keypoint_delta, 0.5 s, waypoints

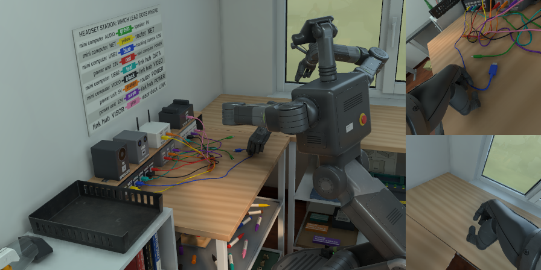R 405 641 2174, -40 91 8, 20 0 98, 6, tips 18 32 107, 18 63 107, 7 44 74, -10 40 66, -21 39 59. L 180 910 1961, -14 99 10, 62 0 79, 9, tips 18 -30 107, 18 -64 108, 6 -44 70, -10 -40 65, -21 -39 57. Base. Camera 907, -2 38 92, 100 6 0

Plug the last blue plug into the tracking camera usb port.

R500500500501500505499500496t500500500i500500500m500500500r500500500l501500500 L498479502497501496503501502t500499499i500501500m500501504r500500501l500500502
